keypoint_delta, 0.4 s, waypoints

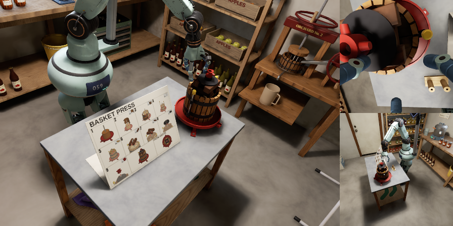R 213 594 983, 24 97 4, -96 24 -14, 84, tips 0 -49 146, 44 25 147, -44 25 147. Base. Camera 1634, 10 66 74, 99 -15 0

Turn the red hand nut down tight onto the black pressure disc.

R526500518504500502496502499t500497500i501501500m499501500 B500500500
